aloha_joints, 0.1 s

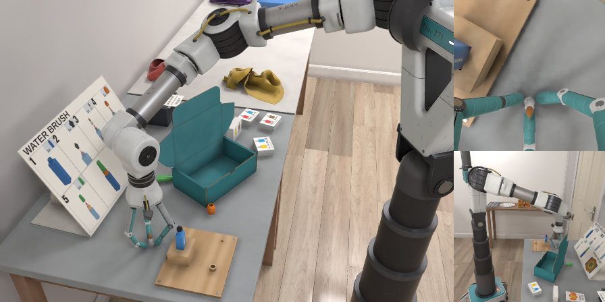R joints 72 33 -101 63 -95 64 -119, 594 -189 12, 0 0 -100, 88 -48 0, 18, tips 0 -15 199, 14 9 199, -13 8 199. Torso joints 469. Base. Camera 601 629 893, -20 -78 -60, -97 25 0
[1.249, 0.575, -1.769, 1.096, -1.662, 1.116, -2.073, 0.10, 0.000, -0.015, 0.199, 0.014, 0.009, 0.199, -0.013, 0.008, 0.199, 0.469, 0.000, 0.000, 0.000]

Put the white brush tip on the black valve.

[1.249, 0.575, -1.769, 1.097, -1.662, 1.116, -2.073, 0.07, 0.000, -0.011, 0.199, 0.011, 0.007, 0.199, -0.009, 0.006, 0.199, 0.469, 0.000, 0.000, 0.000]
